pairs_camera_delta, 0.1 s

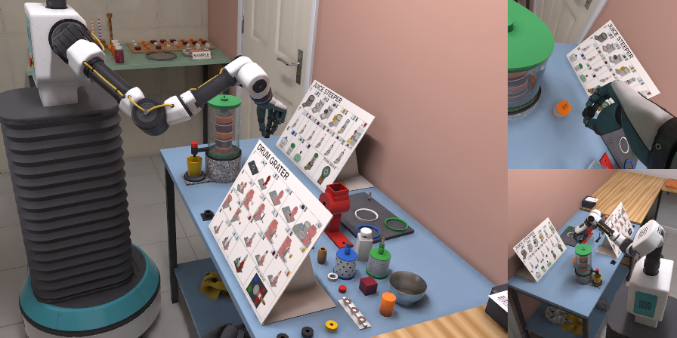R 43 -122 1591, -3 89 45, 58 -35 74, 17, tips 16 31 124, 24 63 125, 6 62 125, -10 42 56, -22 42 51. Base. Camera 822, 4 -89 -45

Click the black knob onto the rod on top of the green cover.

position x=-18 y=-55 z=-4 rotation rx=+0.4 ry=-5.0 rz=-2.3 grip=-15 thumb thumb_x=+1 thumb_y=+20 thumb_z=-7 index index_x=-2 index_y=-9 index_z=-3 middle middle_x=-1 middle_y=-10 middle_z=-5 ring ring_x=+0 ring_y=+0 ring_z=+0 little little_x=+1 little_y=-1 little_z=+0 | base forward=+0 left=+0 turn_left=+0.0
